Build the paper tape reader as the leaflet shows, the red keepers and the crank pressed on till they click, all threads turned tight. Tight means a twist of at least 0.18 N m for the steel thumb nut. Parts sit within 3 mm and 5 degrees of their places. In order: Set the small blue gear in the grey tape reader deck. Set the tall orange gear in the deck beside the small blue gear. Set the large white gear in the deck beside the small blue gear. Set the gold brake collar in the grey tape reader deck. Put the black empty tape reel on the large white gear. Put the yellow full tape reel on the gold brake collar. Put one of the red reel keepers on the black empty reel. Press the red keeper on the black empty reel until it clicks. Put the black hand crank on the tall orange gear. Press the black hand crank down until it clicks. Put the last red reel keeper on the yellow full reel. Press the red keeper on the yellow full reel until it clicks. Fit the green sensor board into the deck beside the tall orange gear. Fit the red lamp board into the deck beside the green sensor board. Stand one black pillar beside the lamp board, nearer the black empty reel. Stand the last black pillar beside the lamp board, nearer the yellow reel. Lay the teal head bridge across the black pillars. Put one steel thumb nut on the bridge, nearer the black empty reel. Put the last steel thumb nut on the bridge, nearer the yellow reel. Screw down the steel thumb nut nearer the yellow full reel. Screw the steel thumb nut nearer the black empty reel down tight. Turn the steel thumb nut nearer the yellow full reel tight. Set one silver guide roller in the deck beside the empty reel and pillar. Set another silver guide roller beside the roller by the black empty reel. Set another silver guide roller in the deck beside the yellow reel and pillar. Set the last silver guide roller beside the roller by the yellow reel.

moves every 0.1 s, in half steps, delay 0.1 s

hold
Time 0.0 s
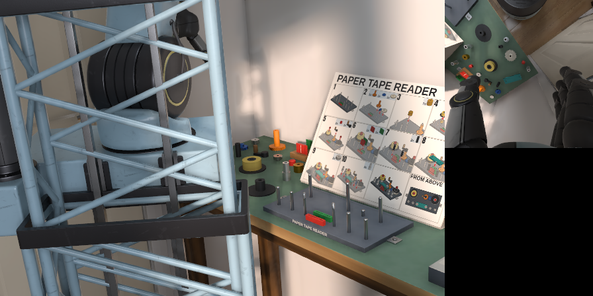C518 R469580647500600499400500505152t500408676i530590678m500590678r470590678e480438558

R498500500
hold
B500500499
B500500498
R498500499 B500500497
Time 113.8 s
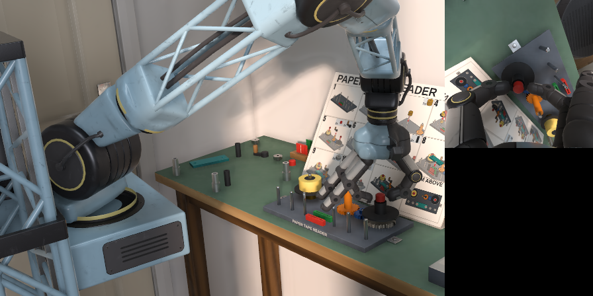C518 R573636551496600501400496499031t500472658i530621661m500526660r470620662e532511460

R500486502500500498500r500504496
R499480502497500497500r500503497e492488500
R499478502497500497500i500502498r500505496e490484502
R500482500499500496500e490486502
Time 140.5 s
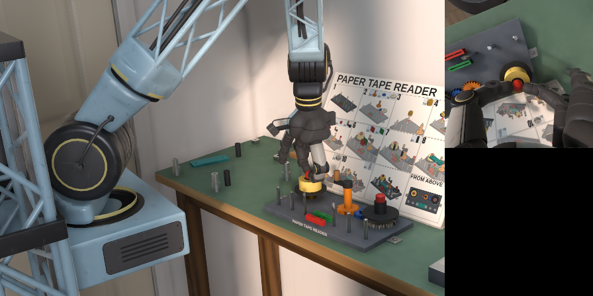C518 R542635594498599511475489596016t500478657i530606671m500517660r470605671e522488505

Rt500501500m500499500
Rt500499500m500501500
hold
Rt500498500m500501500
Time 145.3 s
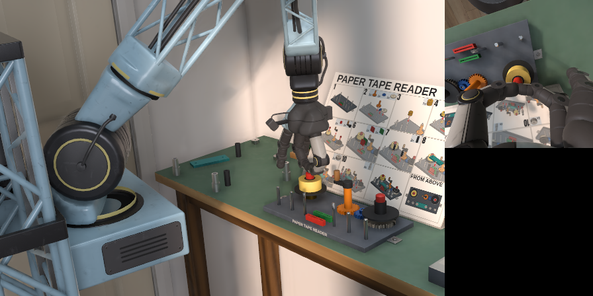C518 R542634594501600499467501594000t500489654i530600674m500506656r470599675e521488512

Rr500496501e519518501
hold
hold
R497508503r500500501
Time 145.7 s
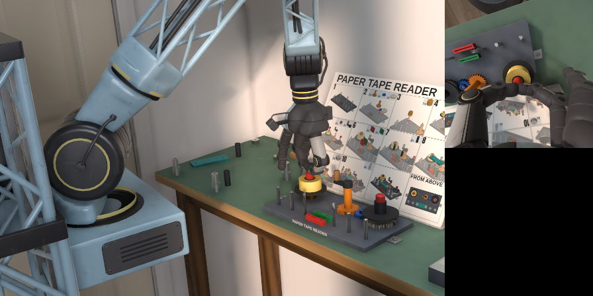C518 R542634594500600499467501594000t500489654i530595676m500506656r470594676e522488511

R493484506t500513495i500508497m500479488r500508496
R486460518t500504500i500516491m500494498r500520489
R479442524t500497502i500522487m500506502r500527483
R484458518t500497502i500519487m500507502r500521486
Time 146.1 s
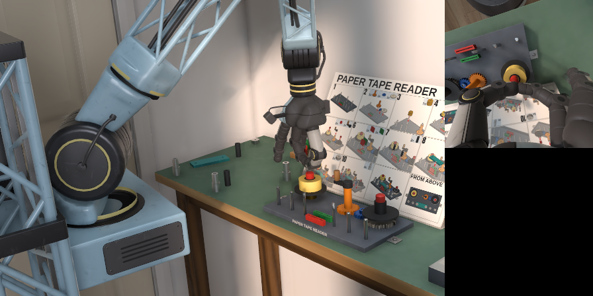C518 R540628597500600499467501594000t500489656i530605671m500506659r470607670e520487511

R494484508t500497501i500513490r500513490
Ri500509493
hold
Rt500499501
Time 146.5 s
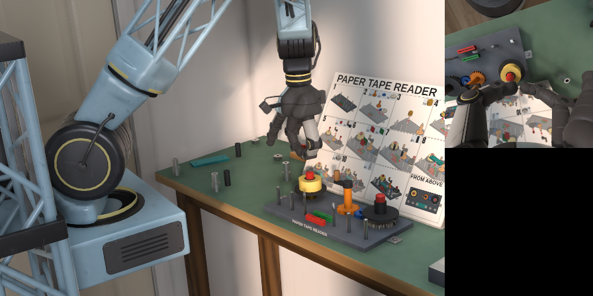C518 R539625599500600499467501594003t500486658i530623658m500512660r470625657e517484511

Rt500491509m500509508
Rt500468520m500533519
Rt500442521m500554520
Rt500434511m500562510
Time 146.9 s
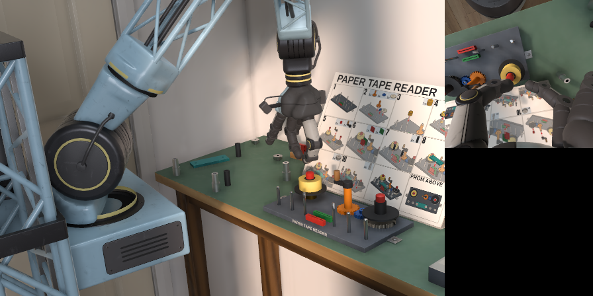C518 R539625598500600499467501594037t500470671i530625657m500531674r470625657e517484511

Rt500448500m500544501
Rm500528496
Rt500486496m500513497
hold
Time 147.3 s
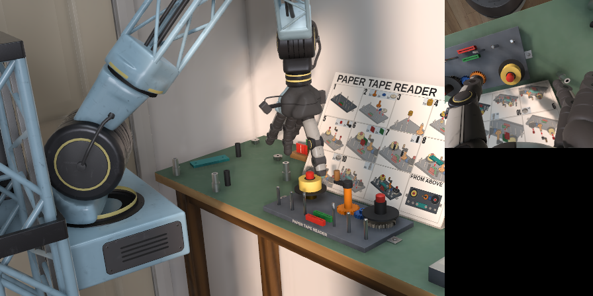C518 R539625598500600499467501594152t500411677i530625657m500586679r470625657e517484511

R500500502t500499499m500499499
R501500510t500504500m500494500
R499498521t500508500m500491500
R498496532t500510500m500490500
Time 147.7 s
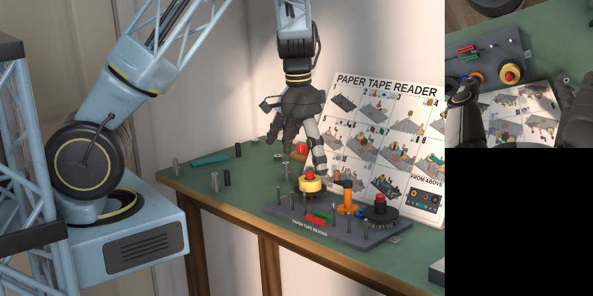C518 R539625600500600499467501594151t500411676i530625657m500585678r470625657e517484512

R495496536t500510500m500490500
R492498543t500509499m500490499e511514526
R491500548t500507499m500490499e509514529
R489500548503496495500t500506499m500489500e503508530
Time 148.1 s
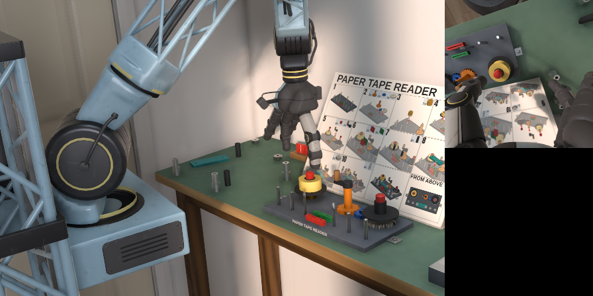C518 R538624608500600499467501594126t500423676i530625657m500572678r470625657e519486517

R487500549504494493500t500507499m500489500
R486500549506492492500t500508500m500489501
R487502549506492492500t500508500m500488500
R487504549506490492500t500509500m500488500
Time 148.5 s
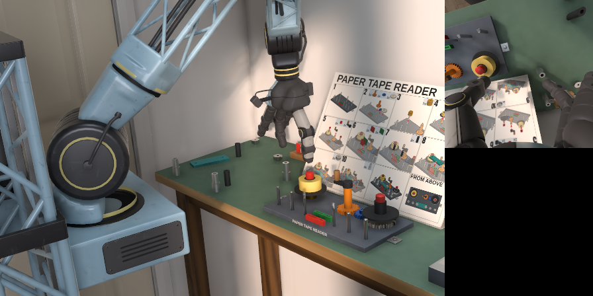C518 R536624618504600502463500593106t500430676i530625657m500559678r470625657e519488523

R487504549506490492500t500509500m500489500
R489504548506490492500t500509500m500489500
R492504549506492492500t500509500m500489500
R492504549506492492500t500510500m500495500
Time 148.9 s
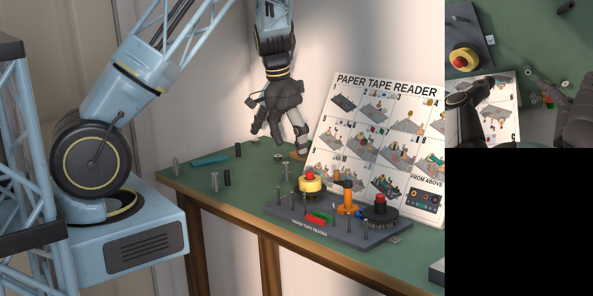C518 R534625628509599506457499590083t500439676i530625657m500546678r470625657e518488530

R494506549506492492500t500510500m500495500e499508529
R493506547508490492500t500509500m500496500e499510527
R496506549508490492500t500510500e499510527
R498506548506490492500t500511500
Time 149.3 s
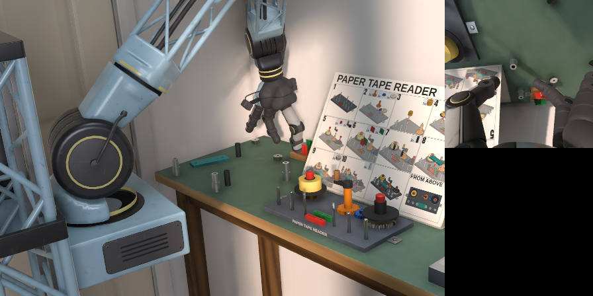C518 R532626638514598511451497587066t500450676i530625657m500539678r470625657e517490537

R500506549506492492500t500504500m500493499r500499500
R502508549508492492500t500514498i500497503m500476494r500497503
R506506548509492494500t500502500i500500499m500501500r500500499
R510506547509490494500t500503500i500500499m500503501r500501499
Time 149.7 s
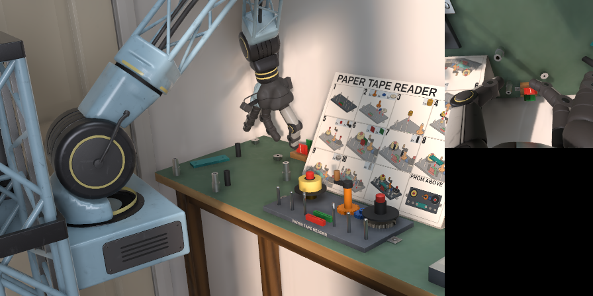C518 R533628648518597516446496584042t500460675i530623658m500526676r470624658e517493543

R512508547507490494500i500502498m500513503
R516508546506490492500r500505496
R518508545508492492500
R523508544509492494500r500504497
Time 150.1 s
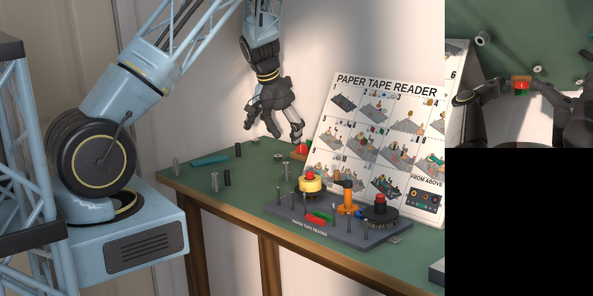C518 R536629658521595522440495580053t500460676i530625656m500536678r470623659e517496548

R525508541505494497500e517528516
R531508540e519532518
R532506537r500499501e517532518
R534506535501500498500e515530519
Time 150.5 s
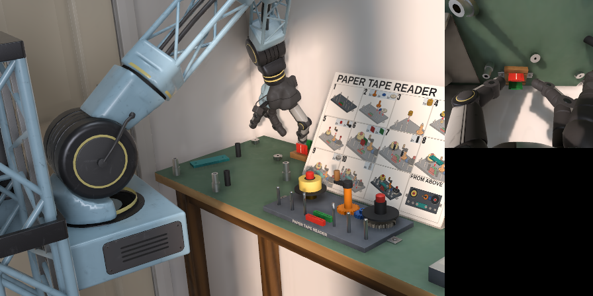C518 R541631667522594525438494578053t500460676i530625657m500537678r470625657e520502553

R537506532
R538506530
R540506527
R536504522
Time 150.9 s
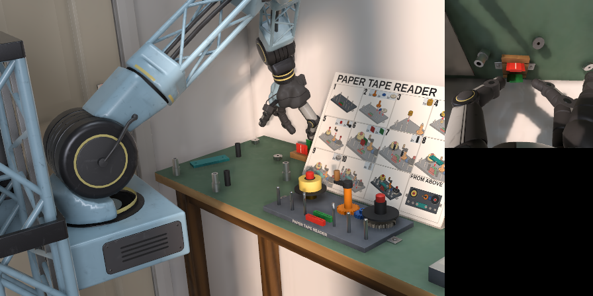C518 R549632673523594525438494578053t500460676i530625657m500537678r470625657e523508556

R531504517
R521506511
R512510507
R505510503
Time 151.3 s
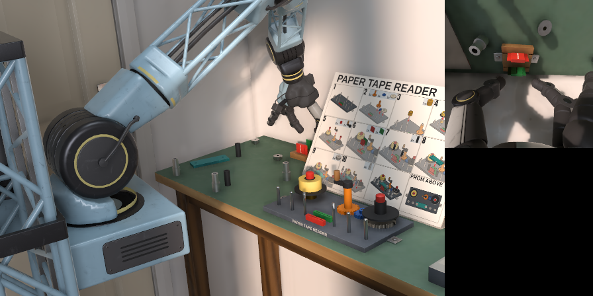C518 R555634676523594525438494578053t500460676i530625657m500537678r470625657e526513558

hold
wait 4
R502498500
hold
hold
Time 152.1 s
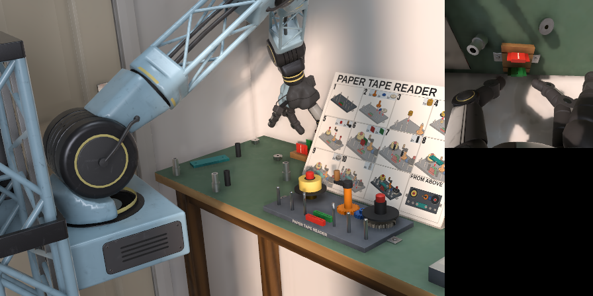C518 R555634677523594526438494578053t500460676i530625657m500537678r470625657e526514559

hold
R501516498
R501532496
R501538496
R500528498
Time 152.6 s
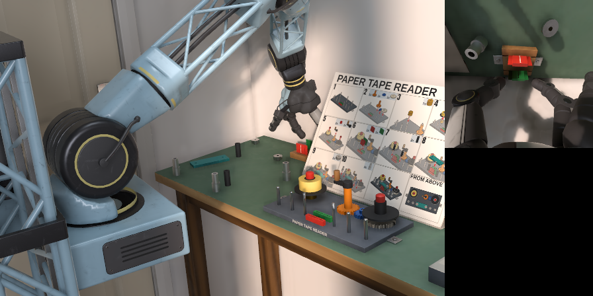C518 R555639676523594526438494578054t500460676i530625657m500537678r470625657e526515560

R500516498
Re506508499
hold
Rt500501500m500498500
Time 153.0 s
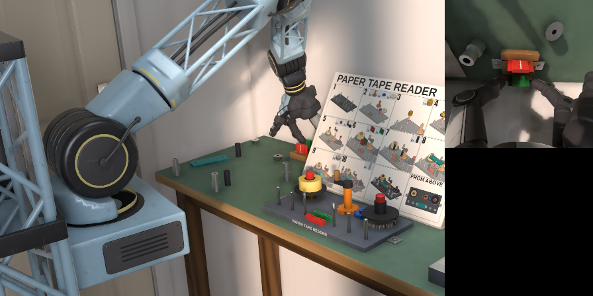C518 R555642676523594526438494578054t500460676i530625657m500537678r470625657e527517561

Rt500505500m500495500
Rm500494500
Rt500505500m500495500
Rt500505500m500495500
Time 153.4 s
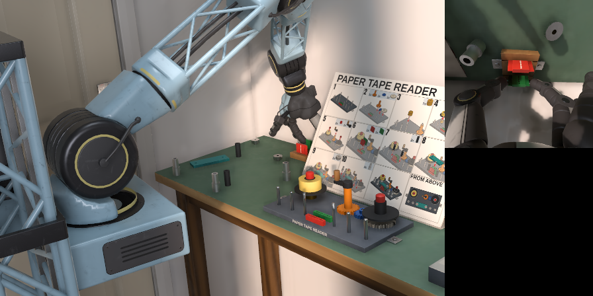C518 R555642676523594526438494578045t500464676i530625657m500532678r470625657e527517560

Rt500501500m500499500
Rt500503499i500497502m500495498r500499501
Ri500493506m500494498r500495504
Rt500503499i500493506r500494505
Ri500493505r500494505
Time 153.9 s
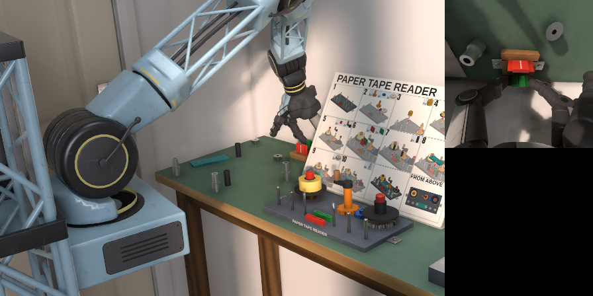C518 R555642676523594526438494578041t500466676i530622659m500530678r470623658e527517560

Ri500492506r500493505
Ri500492506r500493505
Rr500494504
R500494500i500495503r500494504
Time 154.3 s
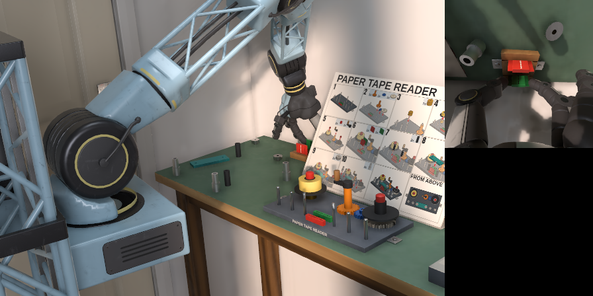C518 R555642676523594526438494578041t500466675i530613666m500530678r470614665e527517560

R500474500500502500500
R497450497502506500500
R490436486502518500500
R482436476500530500500
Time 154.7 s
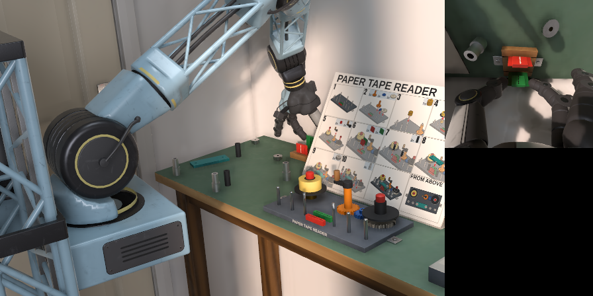C518 R555637676524594526439494579041t500466675i530608669m500530678r470609669e526514559

R477442465498536500500
R477448456498538500500e458442488
R477454448500540500500e461446483
R474460447500540500500e459448484
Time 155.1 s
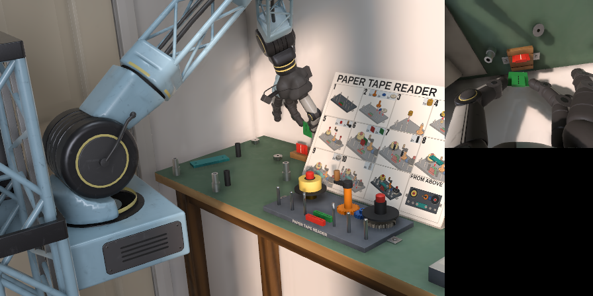C518 R551625669529594520459493591041t500466675i530608669m500530678r470609669e517502557

R475464442498540500500
R477466440498540500500
R478470437498540500500
R476474438498538500500
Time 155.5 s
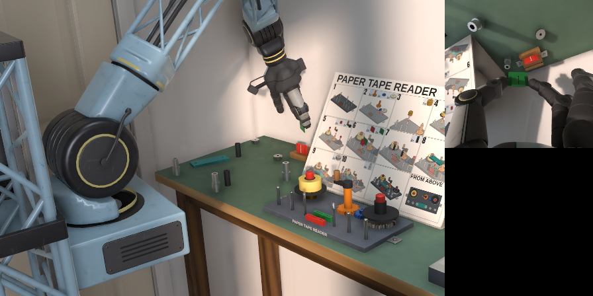C518 R546617657534593511486493599041t500466675i530608669m500530678r470609669e508491553

R478476437498538500500
R478476437499538502500
R478478436499540502500
R479482433498540500500
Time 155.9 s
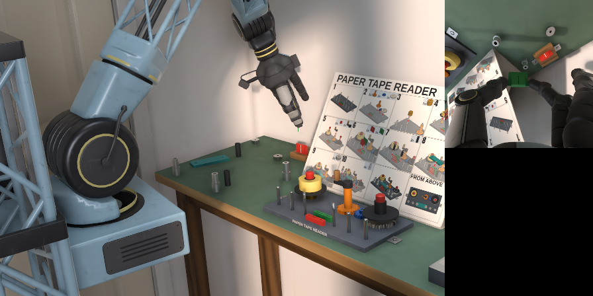C518 R541612645535594502513493599041t500466675i530608669m500530678r470609669e500482549

R479482435498540500500
R479482435498538500500e476476477
R481486433498538500500
R481488433498540500500
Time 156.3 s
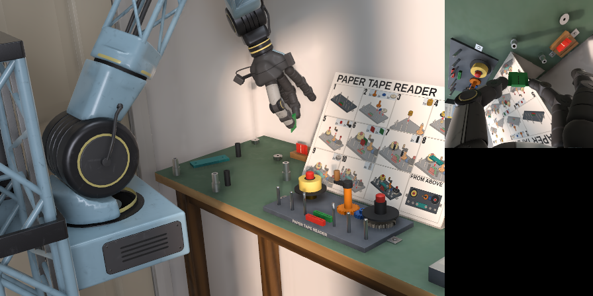C518 R537608631534594492540493591041t500466675i530608669m500530678r470609669e493476544

R481488433498540500500
R481488433498540500500
R484490430499538502500
R485492432499538502500
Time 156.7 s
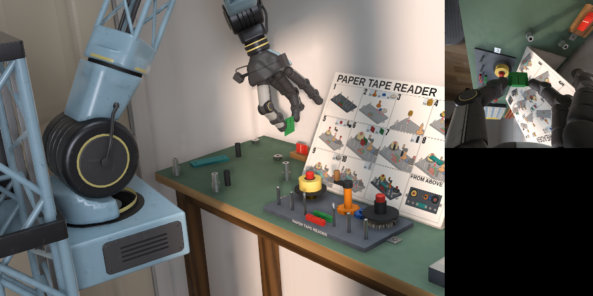C518 R533605617531593482564493576041t500466675i530608669m500530678r470609669e487471540

R485494432498540500500
R485494432498540500500
R486496429498540500500
R486496429498538500500
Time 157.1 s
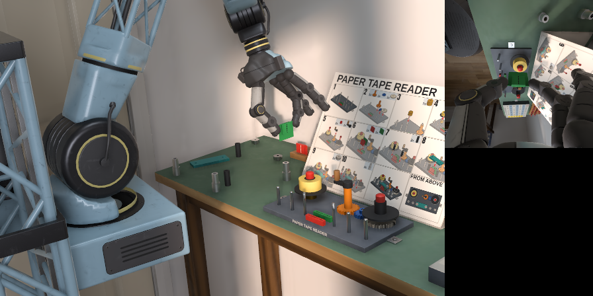C518 R529604602524593474583494556041t500466675i530608669m500530678r470609669e482467535

R487500431498538500500
R486500429500538502500e487488472
R490502428500540502500e491488471
R492502428498540500500e489490474
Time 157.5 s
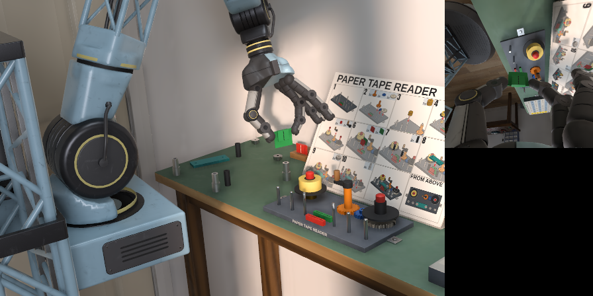C518 R526604588516593468595494531041t500466675i530608669m500530678r470609669e478464530

R493506430498538500500
R495510429498538500500
R498512426500540500500
R499516430500540502500
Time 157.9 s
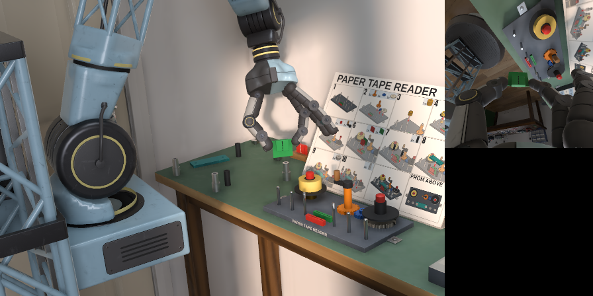C518 R525605573507593465600494504041t500466675i530608669m500530678r470609669e475462524

R503522431499538502500
R511528435498538500500
R519536444500538500500
R528544454500538500500
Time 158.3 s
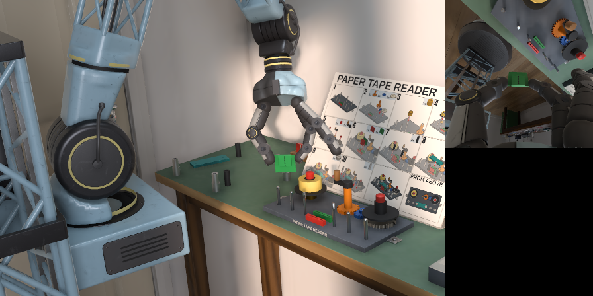C518 R525609559496593464597495476041t500466675i530608669m500530678r470609669e476462521

R539550474500538500500
R546554493500540500500
R548552511500538500500
R549548521500538500500
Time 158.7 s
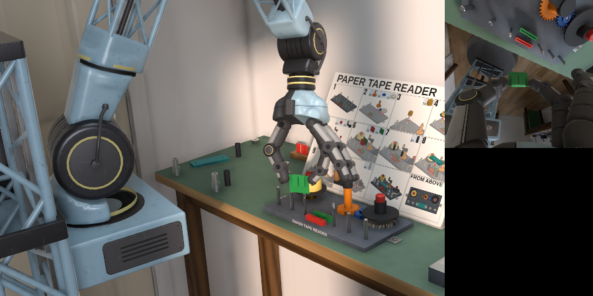C518 R532619553486593467587495450041t500466675i530608669m500530678r470609669e488467523

R547544531500538500500e571544519
R546542536500538500500
R539540533500530500500
R530538528501522498500
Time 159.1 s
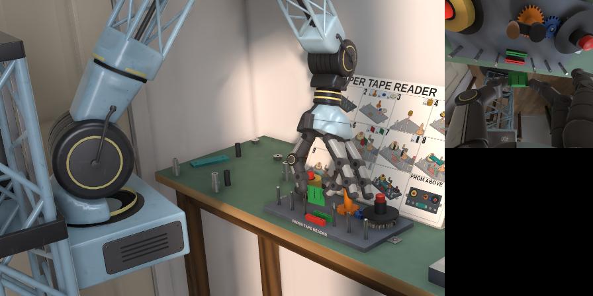C518 R541629559477593471570495428041t500466675i530608669m500530678r470609669e503476527

R515524517
hold
R500498498500500500500
R500498498
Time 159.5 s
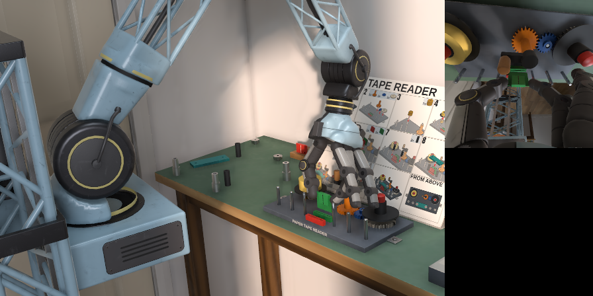C518 R545634563475593474562495422040t500466675i530608669m500530678r470609669e508481530

hold
hold
R497504503
R493510504502498500500
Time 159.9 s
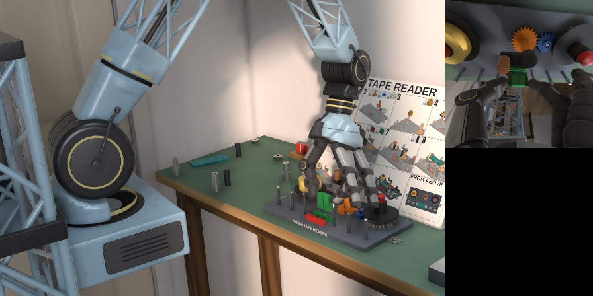C518 R545634562475593474562495422040t500466675i530608669m500530678r470609669e508481530

R493514504
R496514501
R500514500
R500514500
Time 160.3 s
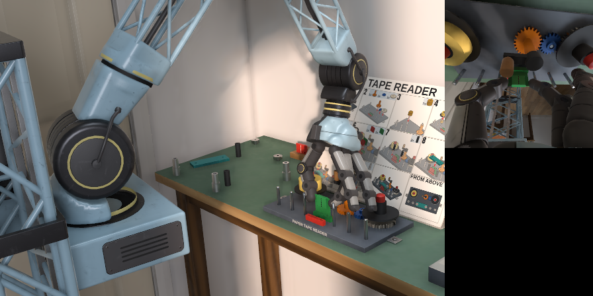C518 R544636563475593474563495422040t500467675i530608669m500530678r470609669e509481531

R500514500
R498514500
R498510500
hold
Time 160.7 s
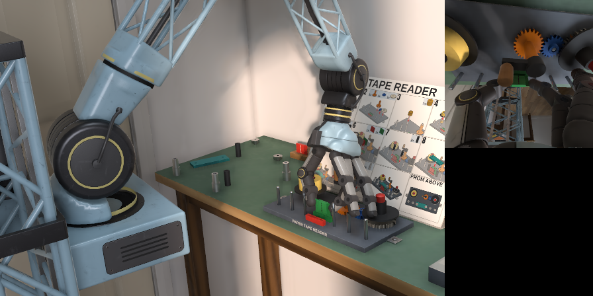C518 R544639563475593474563496422040t500467675i530608669m500530678r470609669e510483532

hold
Rm500496500
Rt500501500m500499500
Rt500499500m500501500
